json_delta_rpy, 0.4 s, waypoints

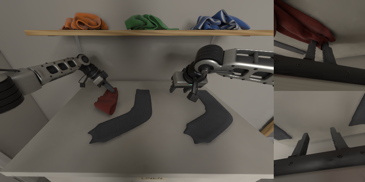R 521 -197 879, 57 -1 -82, 1 100 0, 55. L 630 148 819, 15 -56 -82, 94 33 -5, 17. Base. Head 0 32. Camera 129 0 1120, 85 0 -53, 0 -100 0

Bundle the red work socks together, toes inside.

{"right": {"position": {"x": 0.2, "y": -0.1, "z": -0.2}}, "left": {"position": {"x": -3.5, "y": -0.4, "z": -2.9}, "rotation": {"roll": 0.3, "pitch": -0.4, "yaw": 0.9}, "grip": 0.08}}
